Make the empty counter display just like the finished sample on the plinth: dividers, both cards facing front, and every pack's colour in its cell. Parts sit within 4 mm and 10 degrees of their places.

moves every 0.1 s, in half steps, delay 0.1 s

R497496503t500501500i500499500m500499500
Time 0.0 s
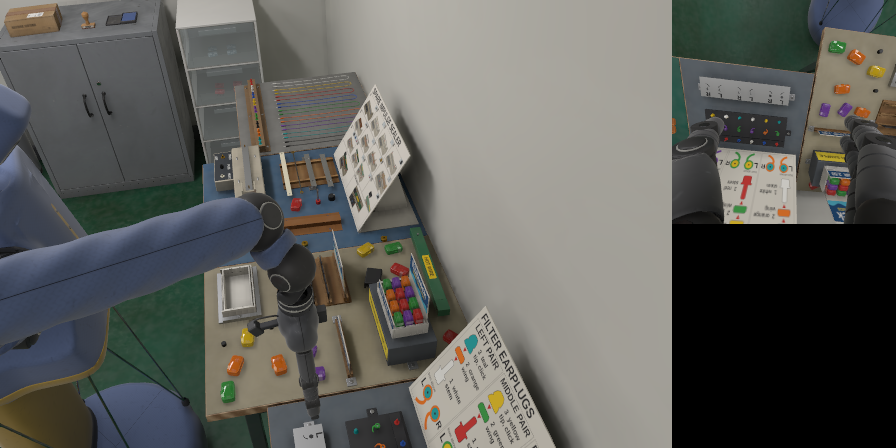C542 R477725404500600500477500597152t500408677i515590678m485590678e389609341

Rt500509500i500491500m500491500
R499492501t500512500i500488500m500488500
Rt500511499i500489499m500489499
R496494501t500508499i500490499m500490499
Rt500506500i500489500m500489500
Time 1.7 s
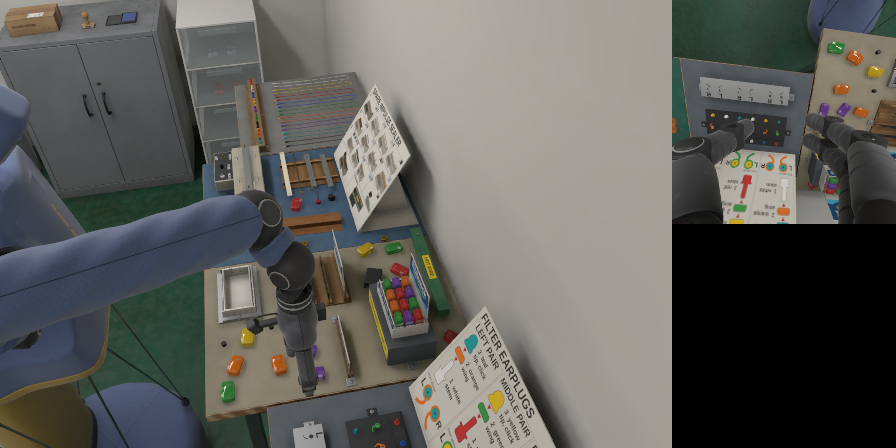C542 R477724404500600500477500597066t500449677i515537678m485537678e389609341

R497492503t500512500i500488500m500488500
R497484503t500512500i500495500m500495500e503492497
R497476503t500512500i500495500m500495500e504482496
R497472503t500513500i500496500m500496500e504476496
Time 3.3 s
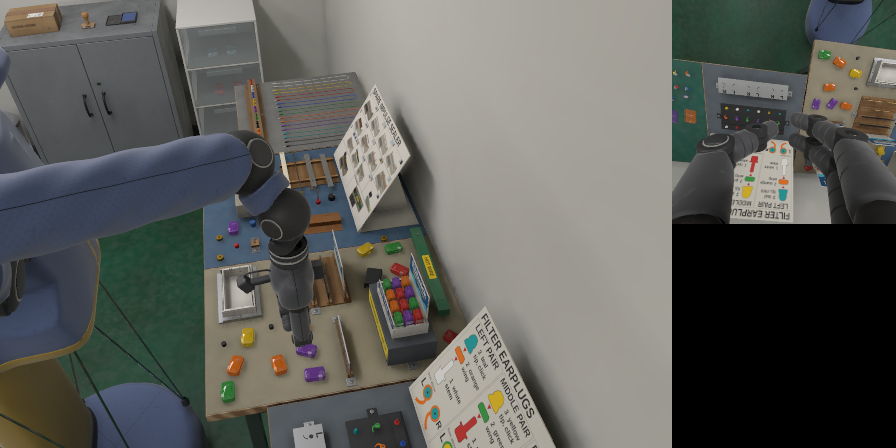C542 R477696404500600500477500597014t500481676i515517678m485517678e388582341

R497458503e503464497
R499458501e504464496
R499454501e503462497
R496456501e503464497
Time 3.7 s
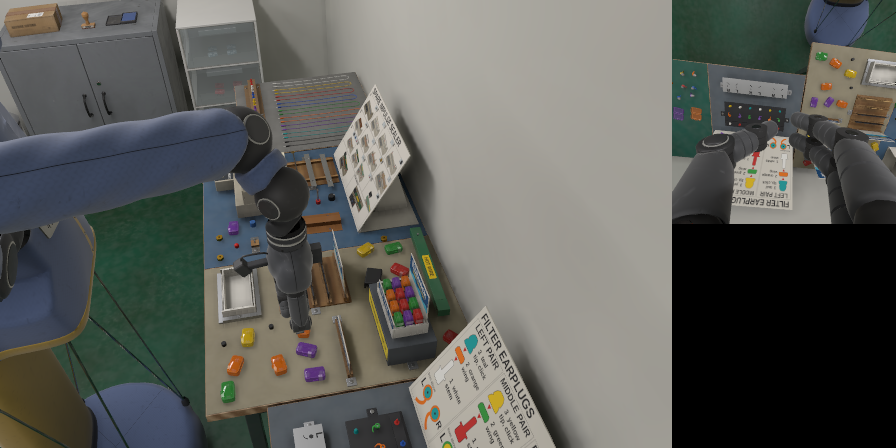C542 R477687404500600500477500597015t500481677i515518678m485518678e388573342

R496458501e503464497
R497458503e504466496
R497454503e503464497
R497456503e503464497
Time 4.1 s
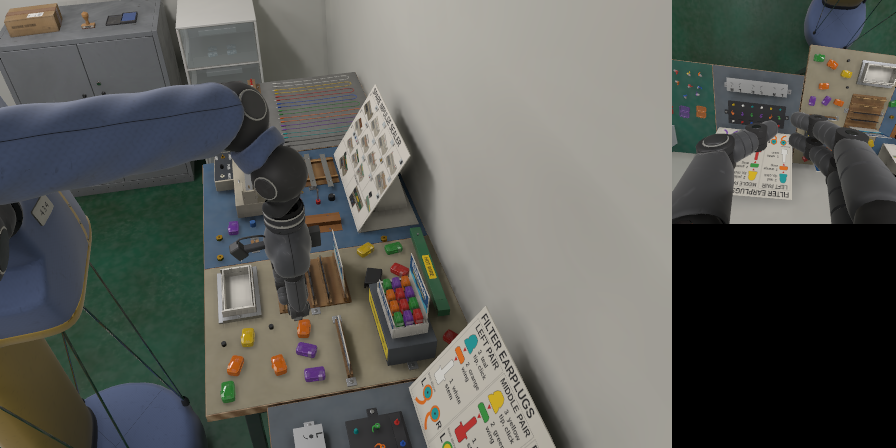C542 R477678404500600500477500597015t500481677i515518678m485518678e388564341

R497458503e503464497
R497460503e504466496
R497460503e504466496
R496456501e503464497
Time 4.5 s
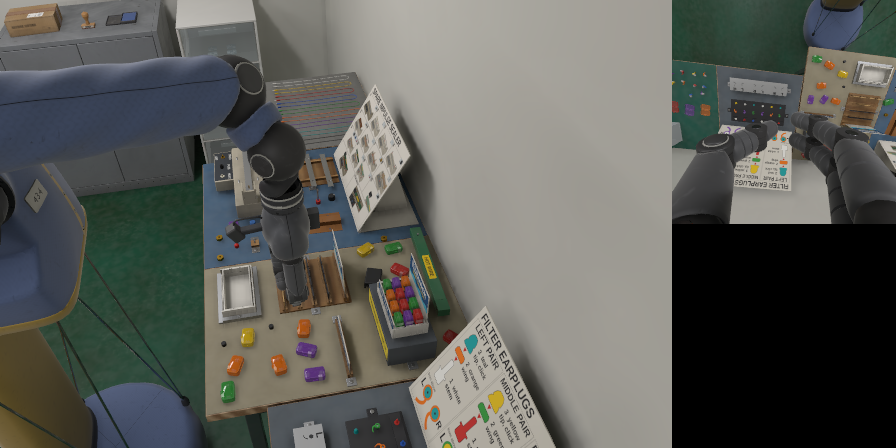C542 R477669404500600500477500597015t500481677i515518678m485518678e388555342

R496456501e503464497
R497456503e503464497
R497460503e506466497
R497458503e504464496
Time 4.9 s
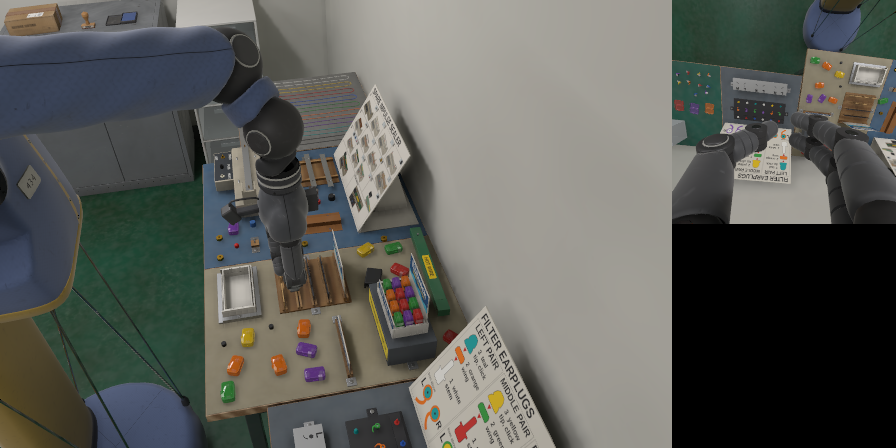C542 R477660404500600500477500597015t500481677i515518678m485518678e388546342

R497454503e503462497
R497454503e503462497
R496456501e503464497
R496458501e504466496
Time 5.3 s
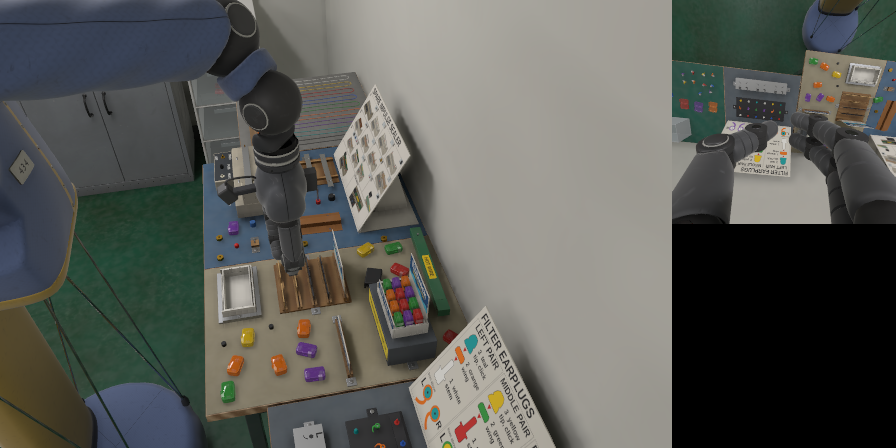C542 R477651404500600500477500597015t500481677i515518678m485518678e388537342

R497458503e503464497
R497456503e504464499
R497456503e503464497
R497458503e503464497
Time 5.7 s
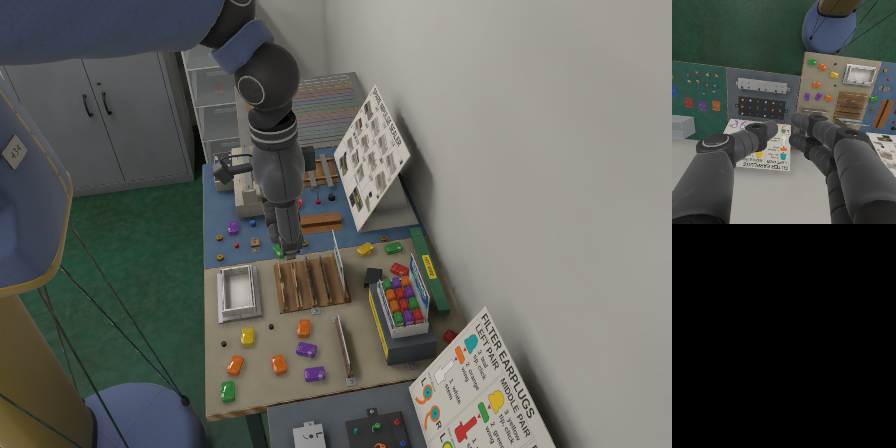C542 R477642404500600500477500597015t500481677i515518678m485518678e388528342

R497460503e504466496
R496464501e506468495
R496472501e507472493
R497478503e507482496
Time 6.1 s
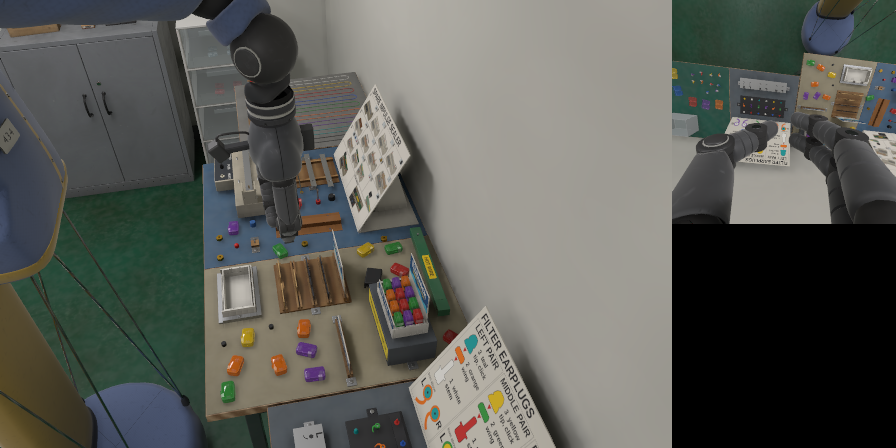C542 R477634404500600500477500597015t500481677i515518678m485518678e388520341

R497486503e504492496
hold
hold
hold
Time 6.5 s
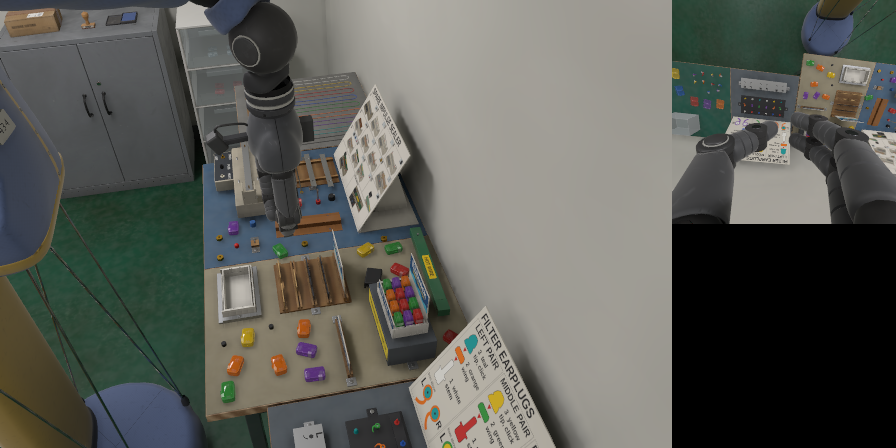C542 R477632404500600500477500597015t500481677i515518678m485518678e389516341

R496494504
hold
hold
B500503499
B500509498
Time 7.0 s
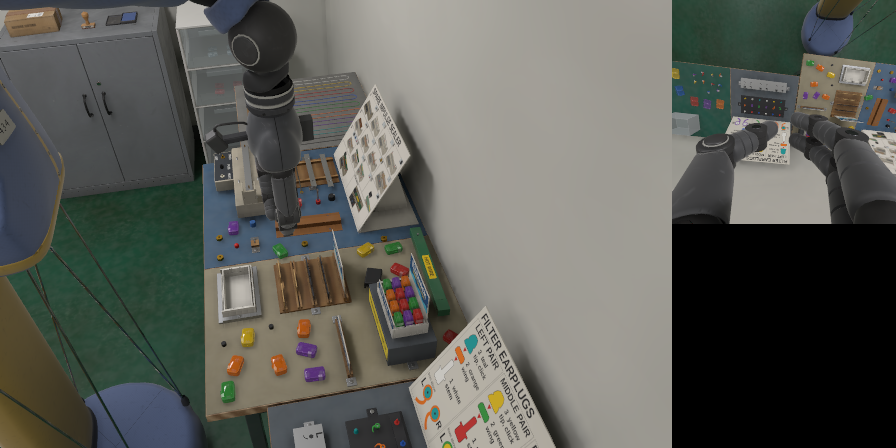C542 R477632404500600500477500597015t500481677i515518678m485518678e389516341

B500516497
B499523495
B499530494
B499536493
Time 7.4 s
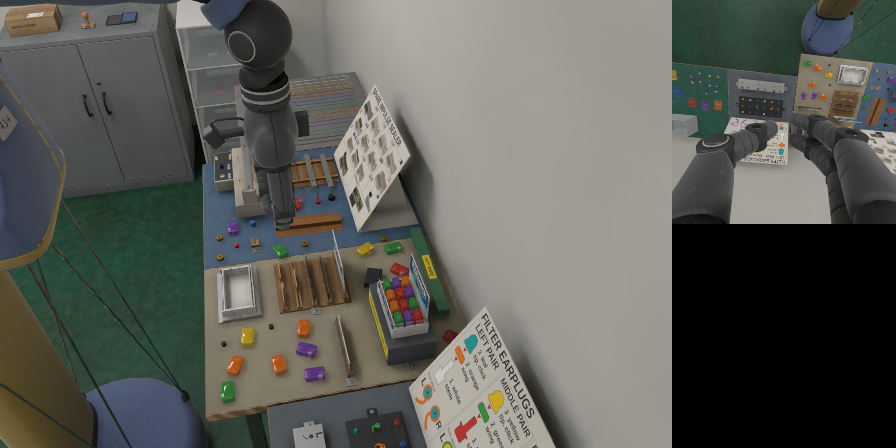C542 R475632409500600500478500597015t500481677i515518678m485518678e386516347

B499541492
B499546491
B499552489
B499556488
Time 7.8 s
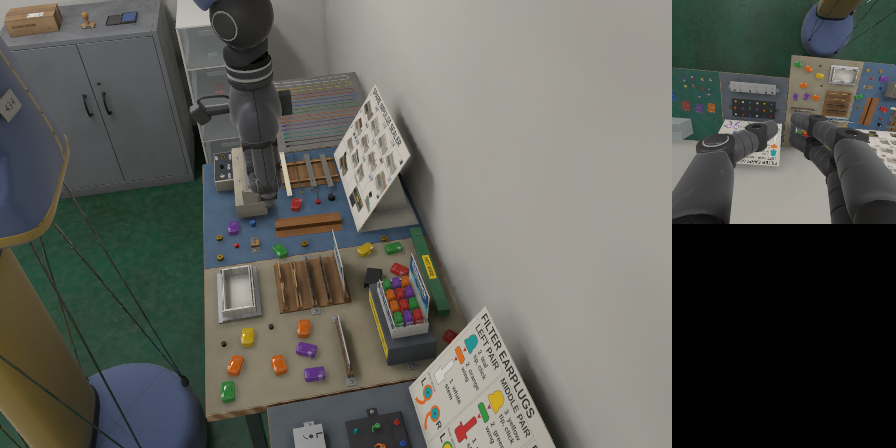C542 R468631422500600500480500598015t500481677i515518678m485518678e378516362

B499560488
B499564488
B499566487
B499569486
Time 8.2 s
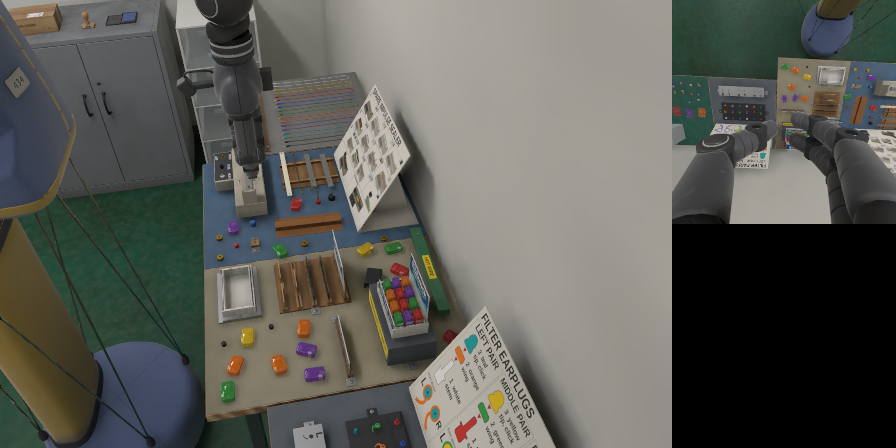C542 R460631442500600500484500599015t500481677i515518678m485518678e368516385

B499571486
B499571485
B498572485
B498572486
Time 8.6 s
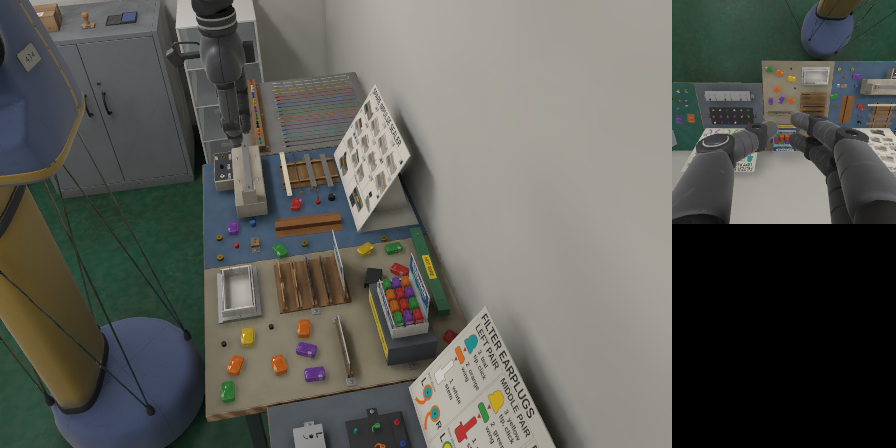C542 R451631465500600500488500599015t500481677i515518678m485518678e356516412

B499570486
B499568486
B499566487
R497498500 B499563487
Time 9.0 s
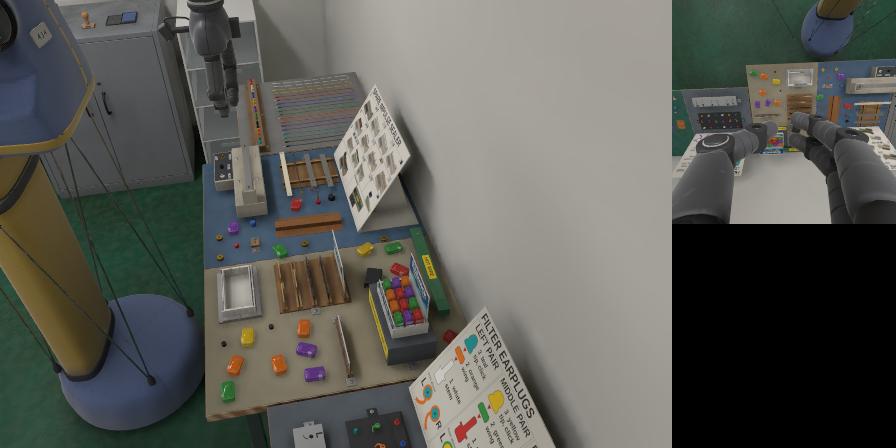C542 R443631489500600500493500600015t500481677i515518678m485518678e346516440

B499560488
B499556489
B499551489
B499546491
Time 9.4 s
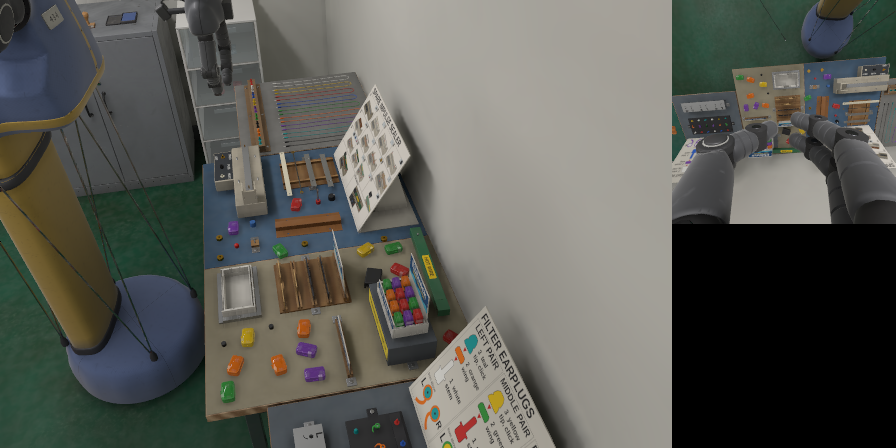C542 R437632509500600500496500600015t500481677i515518678m485518678e338516464

B499541492
B499535493
B500529494
B500522495
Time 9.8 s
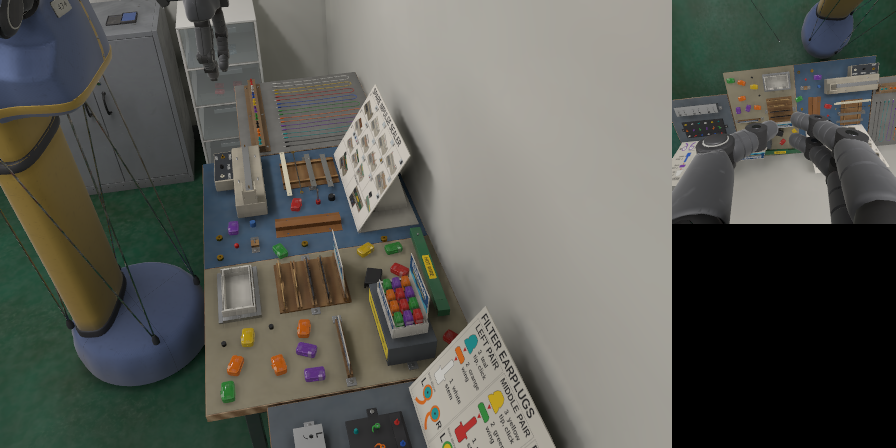C542 R433631524500600500499500600015t500481677i515518678m485518678e333517481

B499515497
B499509499
hold
hold
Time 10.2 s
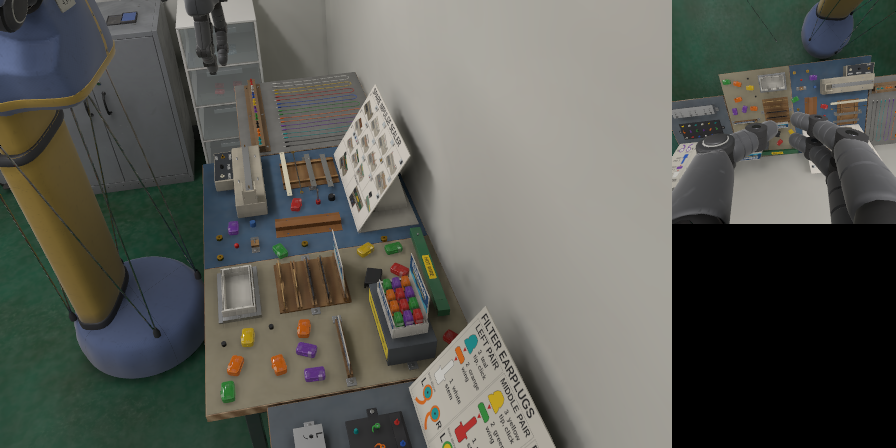C542 R432632529500600500500500600015t500481677i515518678m485518678e331517488

hold
hold
hold
hold
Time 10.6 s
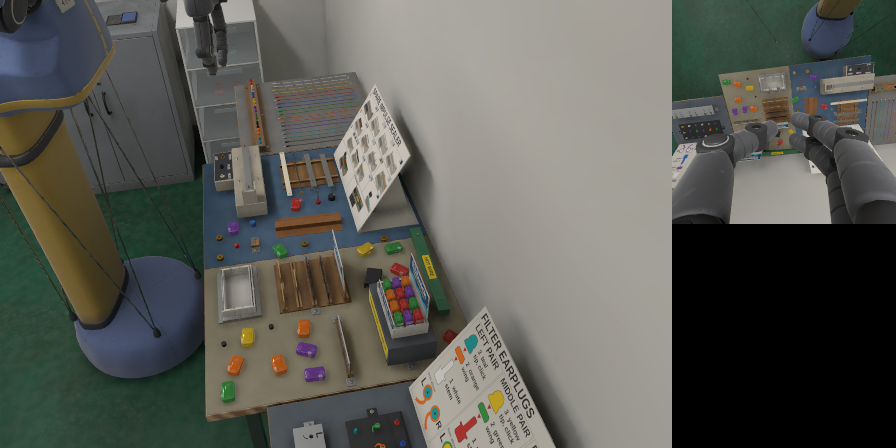C542 R432632529500600500500500600015t500481677i515518678m485518678e331516488

R497496503
R496496498500502500500
R495498494
R496498493500504497500
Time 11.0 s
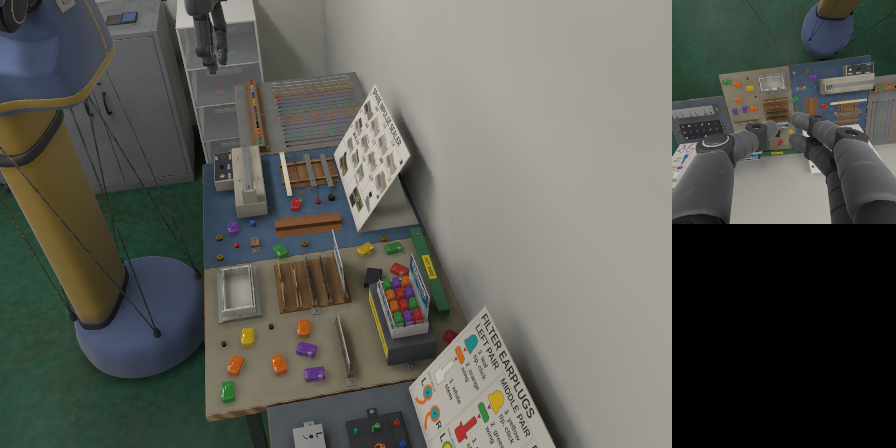C542 R432631529500600500500500600015t500481677i515518678m485518678e331516488

R496496490500506497500
R496494487501506499500
R495496486501506499500e488508487
R494496481502508496500e485510487
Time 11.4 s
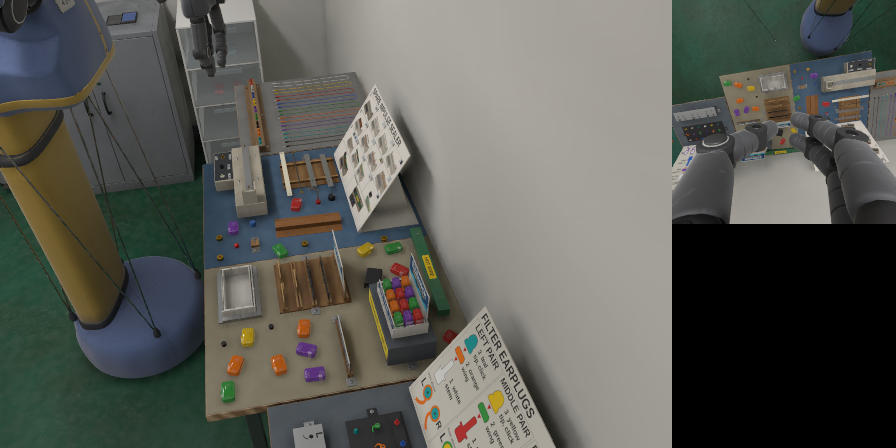C542 R431631527501600500503500600015t500481677i515518678m485518678e329518486

R494496478502510496500e481512482
R493496477502510496500e481514482
R494496476502510496500e480516481
R494496473502512496500e480518478
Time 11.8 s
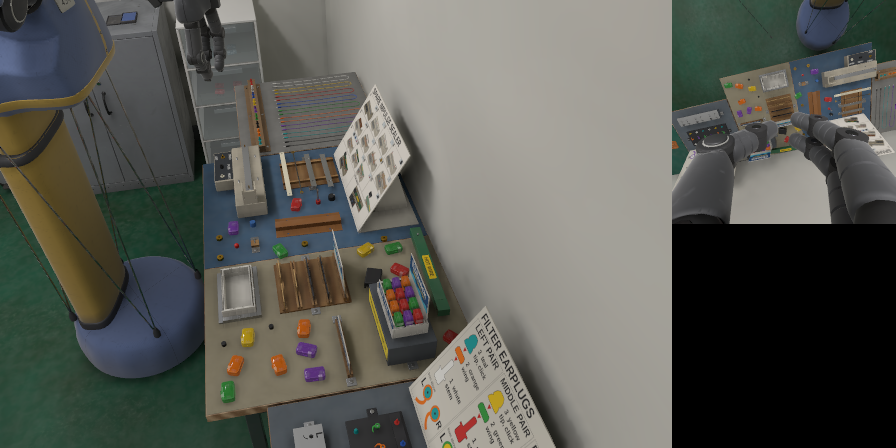C542 R431631521504600502511498599015t500481677i515518678m485518678e324519483

R491498470504514496500e476518476
R490500468504514496500
R489500467503514494500
R490502466503516494500e471524475
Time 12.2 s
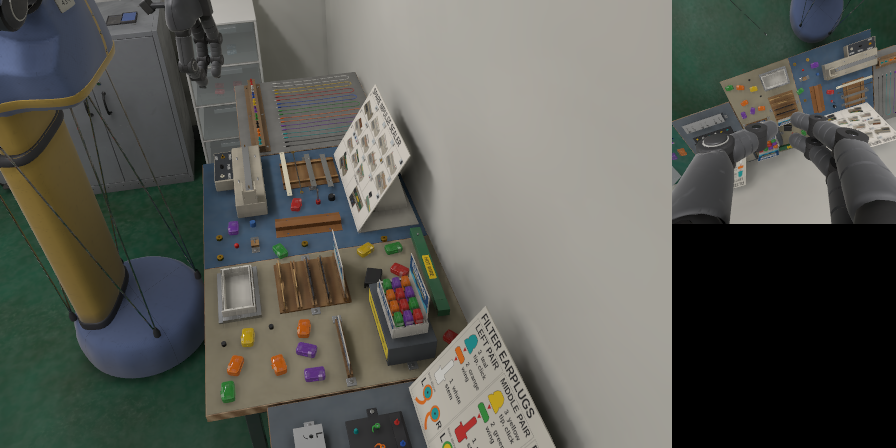C542 R430631514507600505521494598015t500481677i515518678m485518678e318523478

R490504466504516496500e473522476
R489504464504516496500e473528473
R488506463504518496500e470532470
R488510463506520495500e467536470
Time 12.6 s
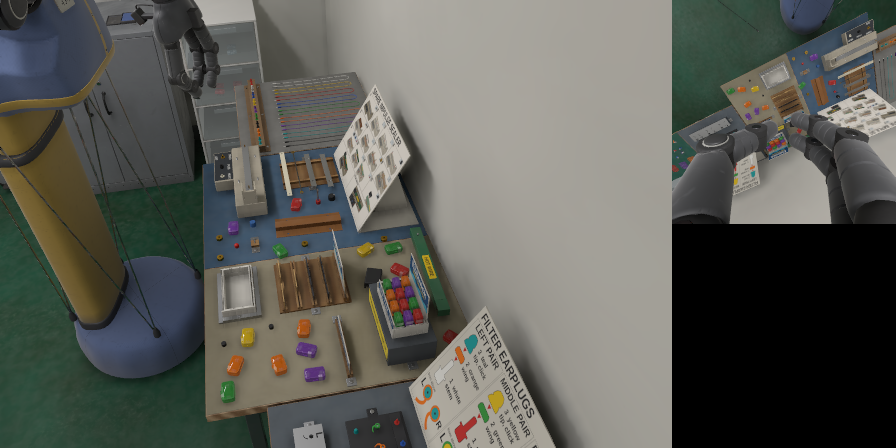C542 R428633505512599507532489594015t500481677i515518678m485518678e311528473

R488512463506520495500e469538472
R488514463507518496500e470540470
R487516465507518496500e472542469
R489520467507520496500e472546469
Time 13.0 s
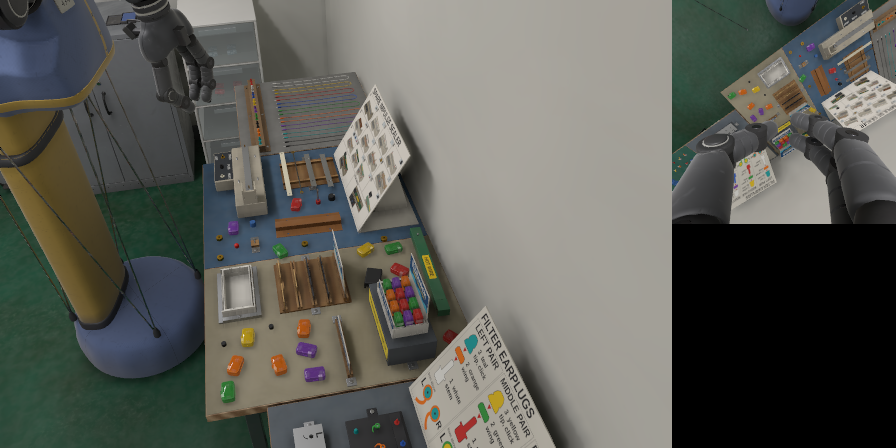C542 R426636496517598511545483588015t500481677i515518678m485518678e303536467

R489524467507520496500e472548469
R490526468510520496500e473550470
R490528471510520496500
R491530473509520498500
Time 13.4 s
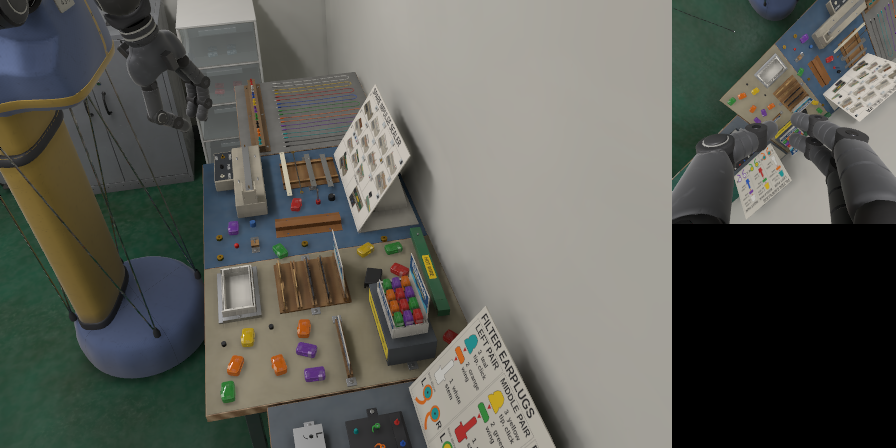C542 R424641488521596515557475578015t500481677i515518678m485518678e297545460

R493534477510520499500
R495538480511520498500
R496540484511520498500
R498542486510518499500
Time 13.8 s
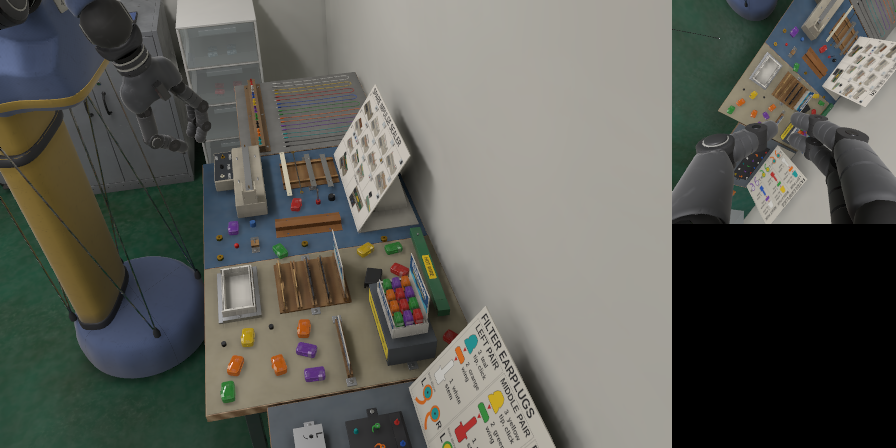C542 R424650482526595520568468566015t500481677i515518678m485518678e291558454

R498546489511518501500e490562477
R499550490511518501500e494572476
R500552494511516501500e497570479
R503554497510516502500e502564482
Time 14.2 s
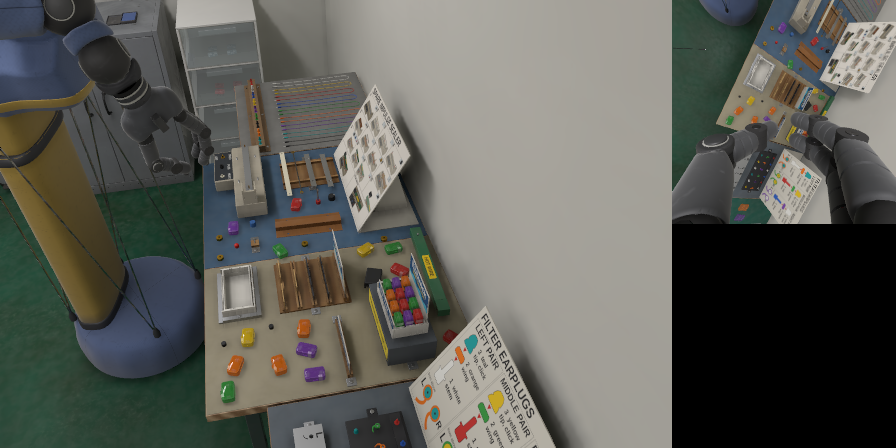C542 R424660479529592525576462552015t500481677i515518678m485518678e289572449

R503558500511516503500e506566483
R503560503510514505500e506566483
R503562506510512505500e512564486
R505564509510512505500e517562489
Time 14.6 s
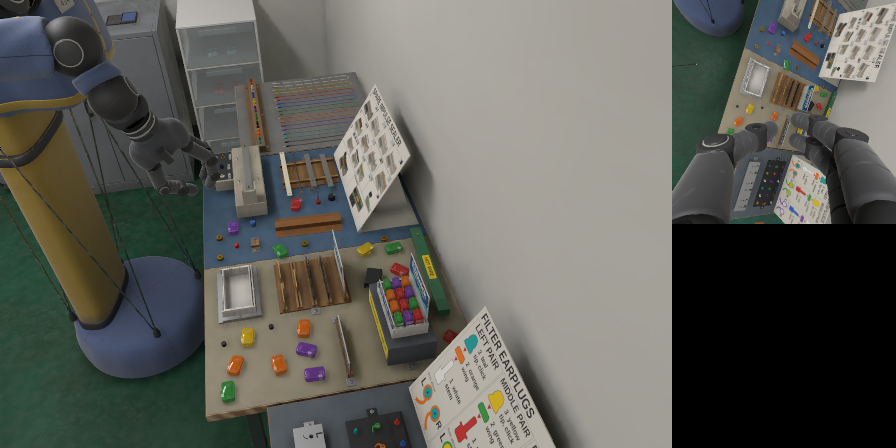C542 R425674478530591530582460540015t500481677i515518678m485518678e290586445

R506564513508512506500e522562491
R508564517507512507500e522560491
R508564520507510507500e527558494
R509564524508508509500e529558493
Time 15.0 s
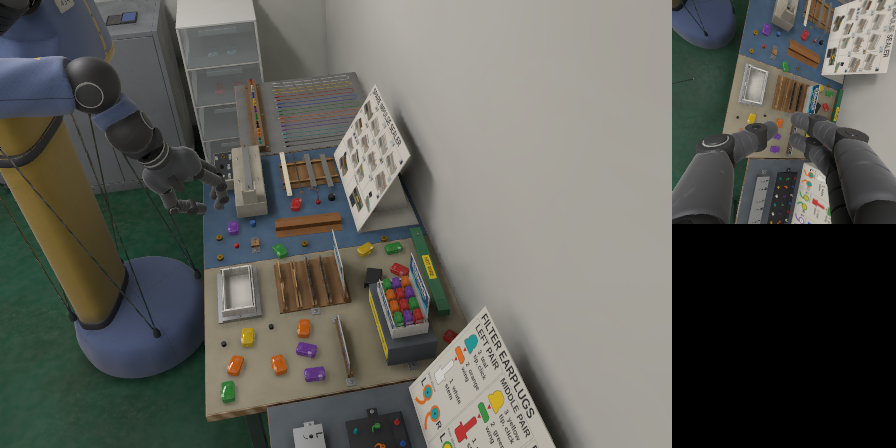C542 R427687480529590533587461530015t500481677i515518678m485518678e294599443

R513562529507508507500e534554496
R514560533507506507500e537548499
R513558535505506509500e538544500
R514558536502506509500
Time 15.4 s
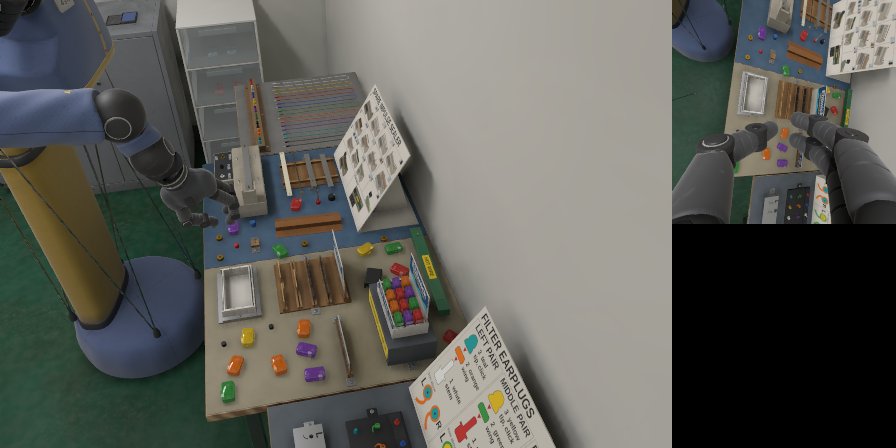C542 R430703486525589538591465522015t500481677i515518678m485518678e301611442

R517554539502504509500
R518550540502504509500e547540504
R518548540501504507500e548530505
R522548545501502507500e553530508
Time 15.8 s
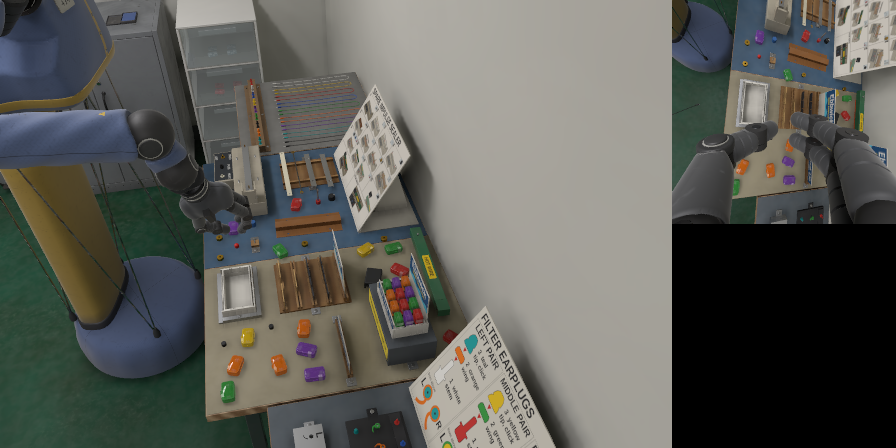C542 R434716494520590539594471518015t500481677i515518678m485518678e310620443

R522550551500502508500e563530510
R521542543497502508500e559524511
R517536539497502508500e552522512
R517534539498500507500e552516512
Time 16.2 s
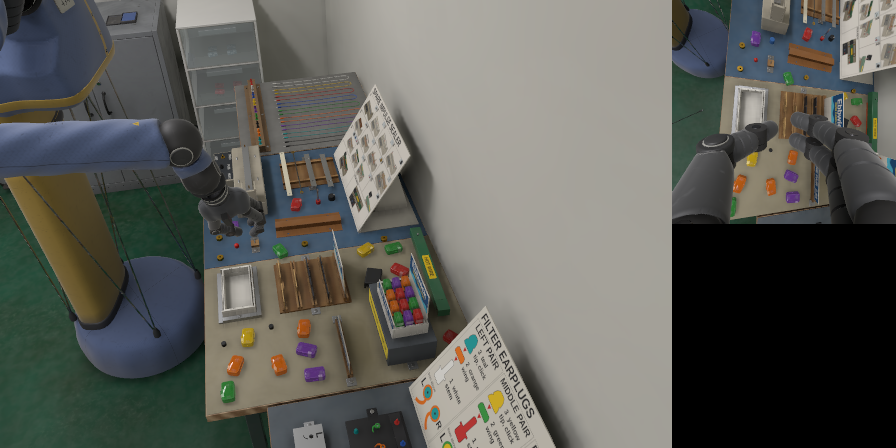C542 R439727503515591539596477516015t500481677i515518678m485518678e322626445

R518530538497500506500e553514514
R520526536494500505500e555512515
R518526535493500507500e556506517
R518522532494500505500e556504517
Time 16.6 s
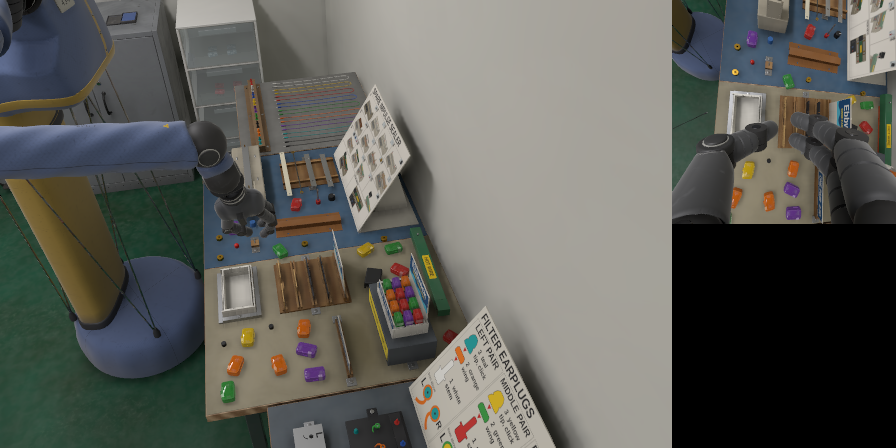C542 R443734511510592537597483516015t500481677i515518678m485518678e333628448

R517518528494500505500e550502516
R516516526491500505500e552498518
R516514523490500504500e549494518
R516512521491500502500e549492518
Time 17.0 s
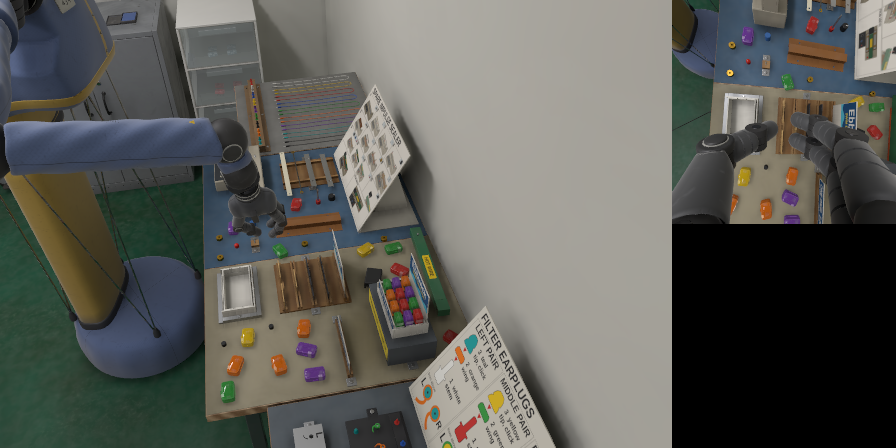C542 R447739516506594534598488517015t500481677i515518678m485518678e345628452

R516510518491500502500e550494519
R516506515490500504500e544490519
R515506513490498504500e546490520
R514504509490498504500e543488520
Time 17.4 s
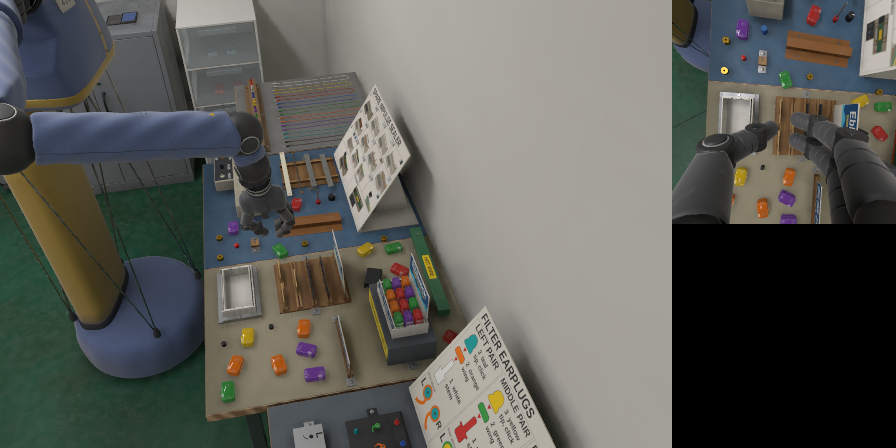C542 R451743520503596527598492518015t500481677i515518678m485518678e354626456

R514500506490500501500e537486517
R514500506490500501500e535488517
R513498505490500501500e539486519
R514496501490500501500e536482519
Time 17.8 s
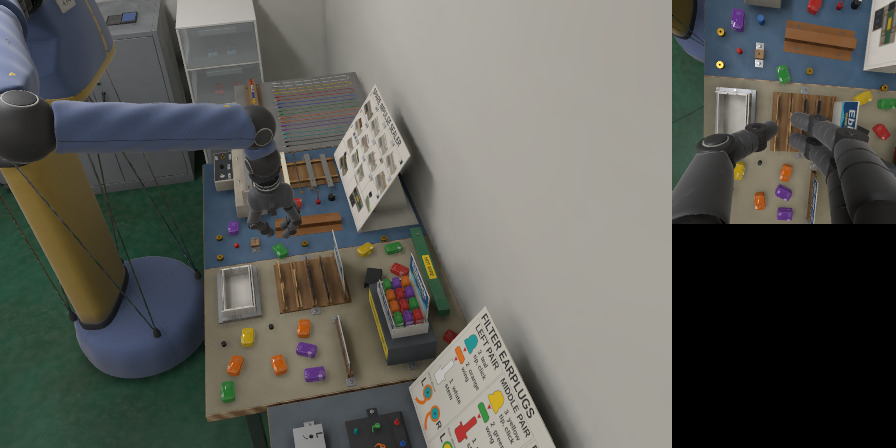C542 R455744521501598520598495519015t500481677i515518678m485518678e362623459

R514496501490500501500e533484518
R513496499490500501500e526486517
R513492499492500500500e525484515
R510492496492500500500e526486514
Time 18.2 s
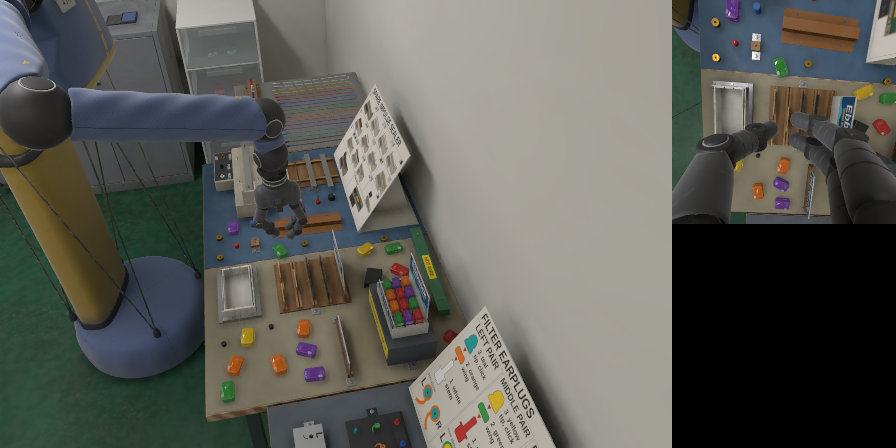C542 R459744521500599513598497519015t500481677i515518678m485518678e369619463

R510492496492500500500e525482515
R509494498493500501500e525488515
R509490498493500501500e522492512
R507492496492502500500e519490512
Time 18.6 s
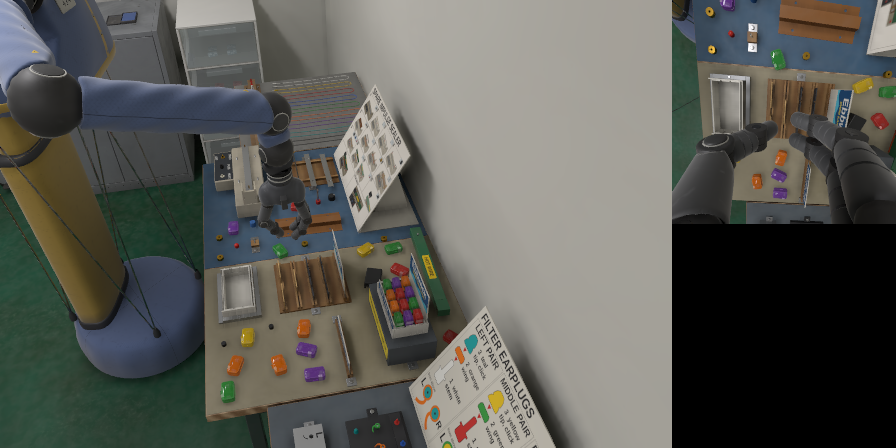C542 R461744519500600508598499519015t500481677i515518678m485518678e374615466

R506492497e515488513
R506492497494500500500
R503494497494500500500
R503492497
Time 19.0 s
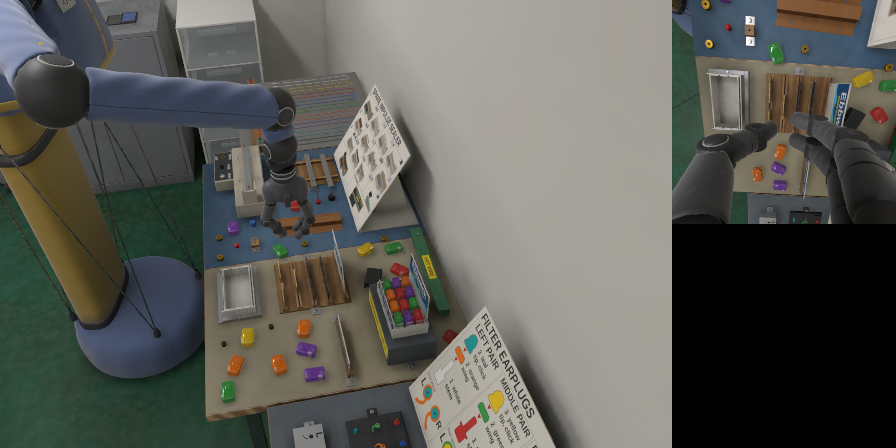C542 R463743518500600503598500519015t500481677i515518678m485518678e377612468

R503492497497500500500e510494508
Re510494508
R500494503497500500500
hold
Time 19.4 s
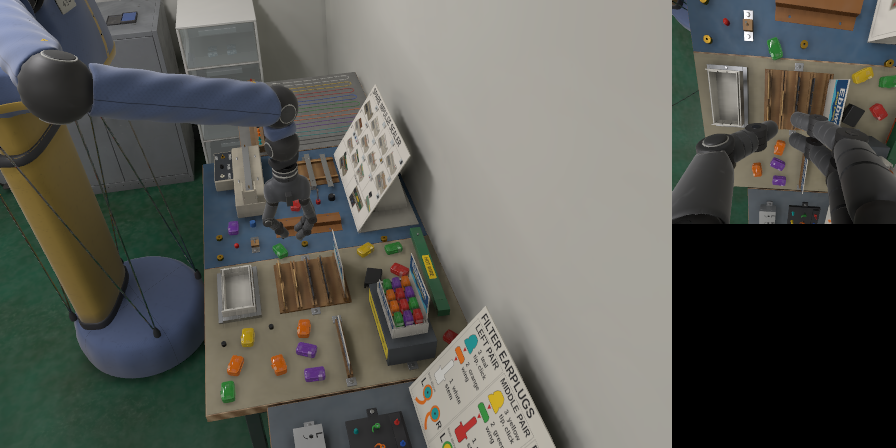C542 R464742517500600501598500519015t500481677i515518678m485518678e378610469

R499496501
hold
hold
R500504503
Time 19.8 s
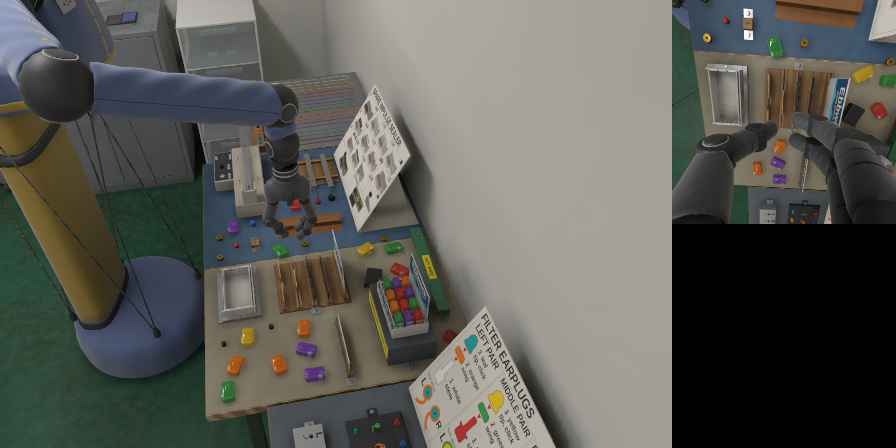C542 R464742517500600500598500518015t500481677i515518678m485518678e378610469

R504518504500500497500
R510544505
R514568506500500494500e521536514
R518592505500500492500e520546516
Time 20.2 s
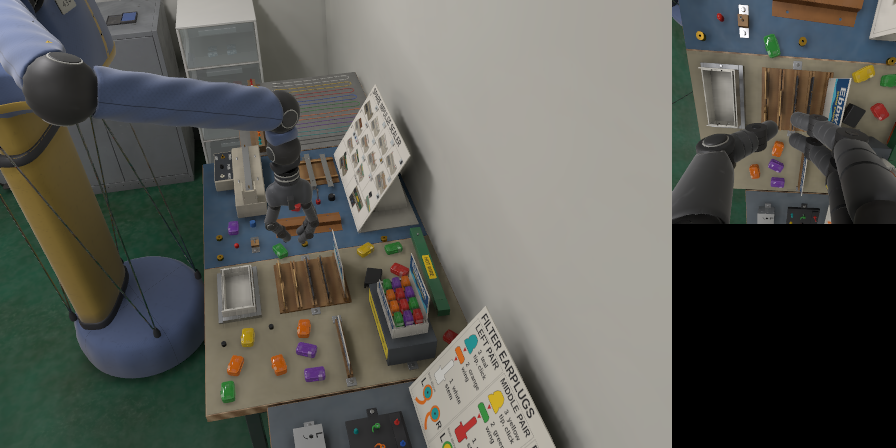C542 R465745517501600500598499518015t500481677i515518678m485518678e380613470

R521606505502500490500e525554521
R518600505500500492500
R513580502500500492500
R507552502
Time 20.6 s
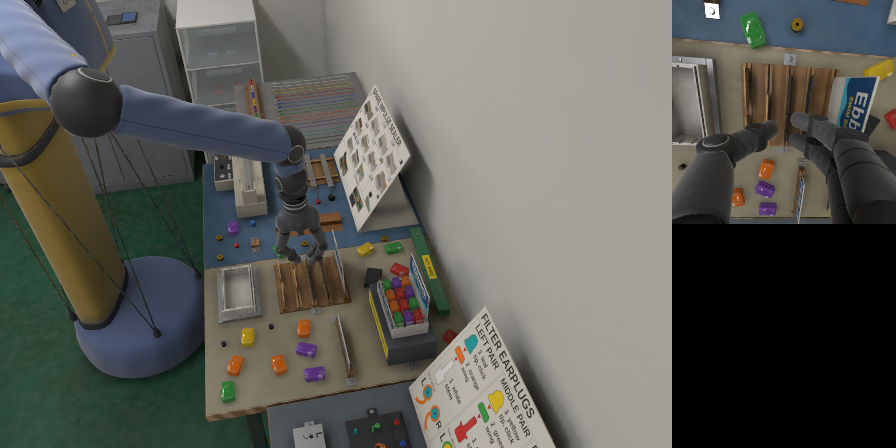C542 R471769518505600501598495518015t500480677i515518678m485518678e386623475

R501526501
hold
R497498503
hold
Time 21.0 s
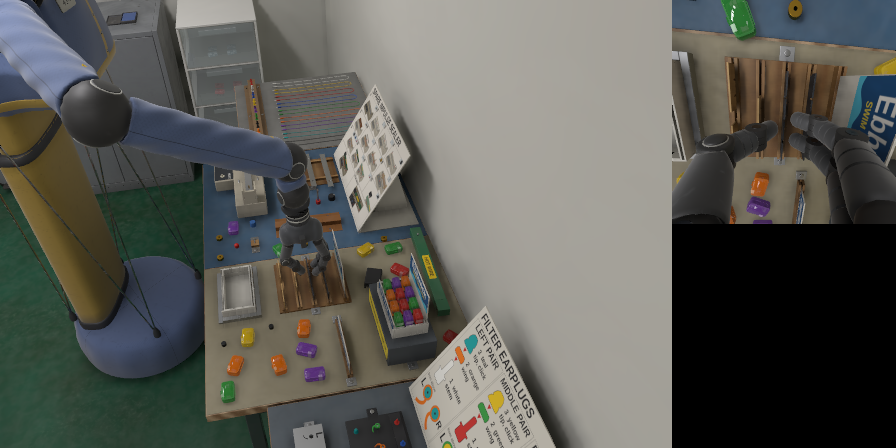C542 R472777518507600501598493518015t500480677i515518678m485518678e386628476

R499498501
hold
hold
R497506503500500497500
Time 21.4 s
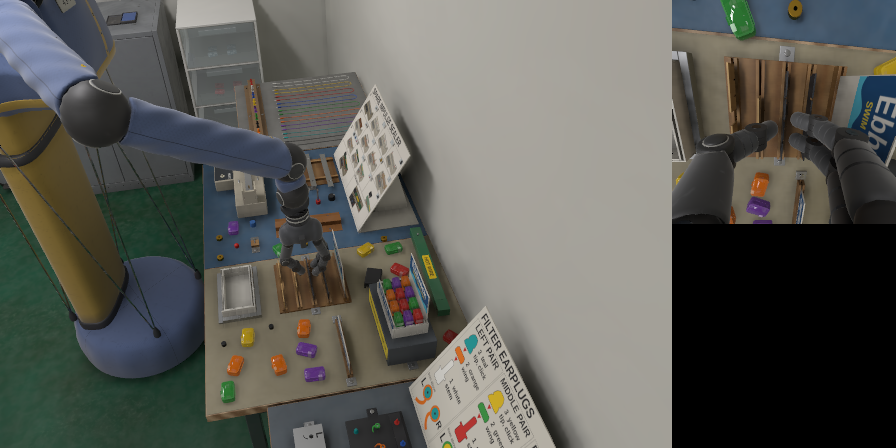C542 R472777518508600501598492518015t500480677i515518678m485518678e386628476

R497516503500500494500
R499526501502500493500
R499530501502500493500
R500524503e507514507
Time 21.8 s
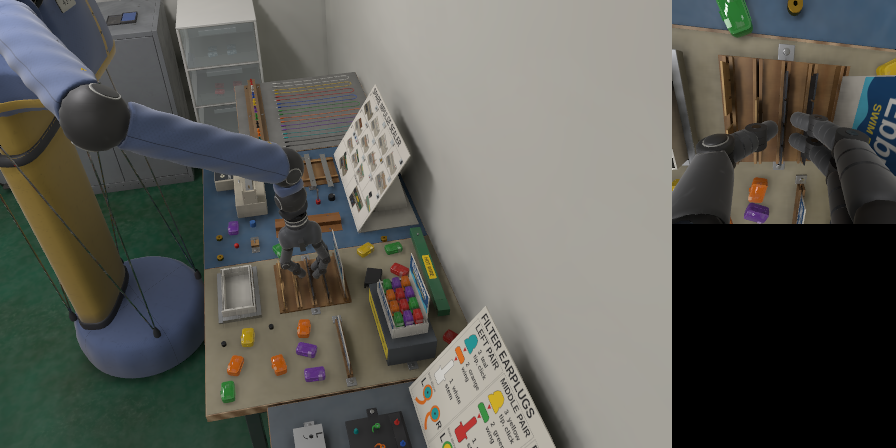C542 R472780518510599502598490518015t500480677i515518678m485518678e385631475

R500512503e507508507
R500502503
hold
hold
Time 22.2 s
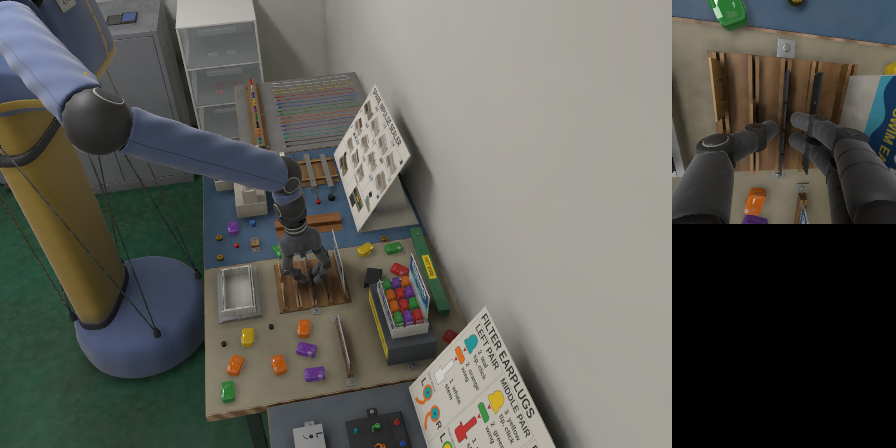C542 R473785518512599502598487518015t500480677i515518678m485518678e386632476

hold
Rt500504500i500496500m500496500
Rt500505500i500495500m500495500
Rt500505500i500495500m500495500
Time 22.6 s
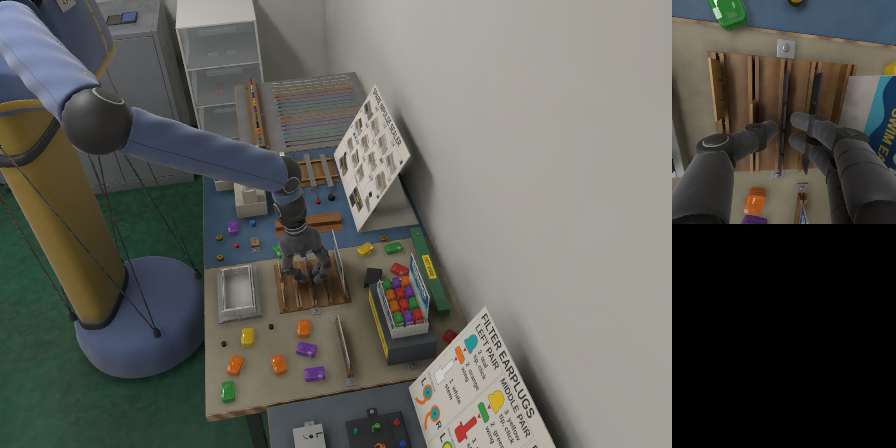C542 R473785518512599502598487518014t500481677i515517678m485517678e386632476

Rt500505500i500495500m500495500
Rt500505500i500495500m500495500
Rt500505500i500494500m500494500
Rt500504498i500496498m500497498
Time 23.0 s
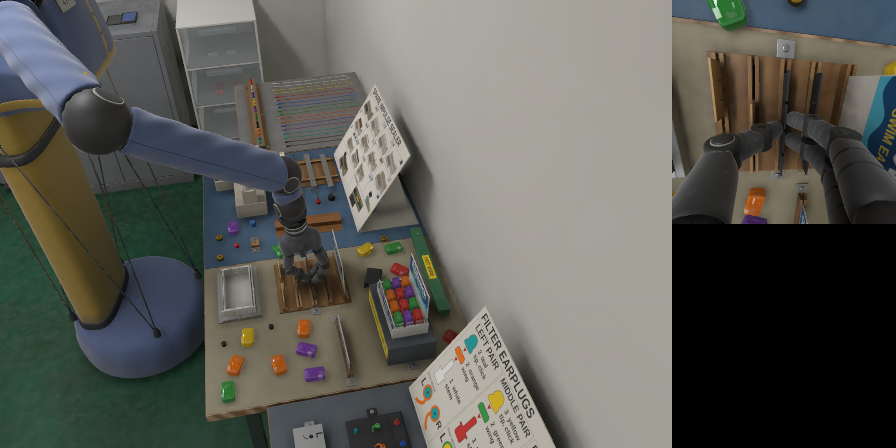C542 R473785518512599502598487518001t500488677i515511678m485511678e386632476

R499494501t500513493i500490495m500490495
R496492501t500522487i500483491m500483491
R492482500t500524486i500481490m500481490
R483470499t500524487m500481491
